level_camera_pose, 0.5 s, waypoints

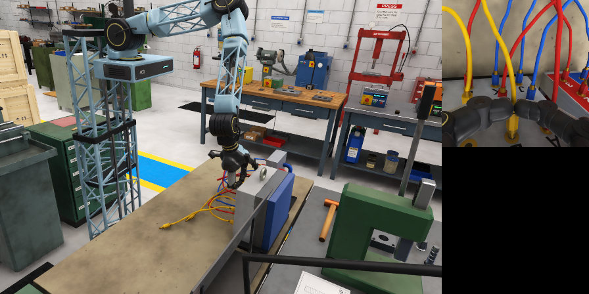R 109 584 1000, 30 93 21, 40 -32 86, 0, tips 0 -14 159, 30 95 177, 0 8 162, -30 95 176. Base. Camera 746, 2 40 92, 100 -5 0
R527646500530593521540468586000t500500500i500500500m500500500r500500500 B500500500

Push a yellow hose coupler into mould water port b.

R529643499530593521540468586000t500511493i500499500m500483489r500499500
